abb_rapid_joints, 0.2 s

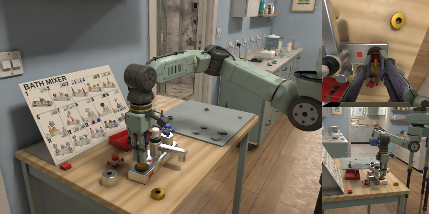R joints 25 107 -89 98 107 -88 78, 689 221 80, 0 0 -100, 8 100 0, 17. Torso joints 601. Base. Camera 366 866 495, 35 -87 -34, -93 -38 0
MoveAbsJ [25.1,107.5,-89.5,98.5,107.3,-88.1,78.0], vmax, fine, tool0;
g_MoveTo 16.7;
Set_torso [600.8];
Set_base [0.0,0.0,0.0];

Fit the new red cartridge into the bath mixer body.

g_MoveTo 24.8;
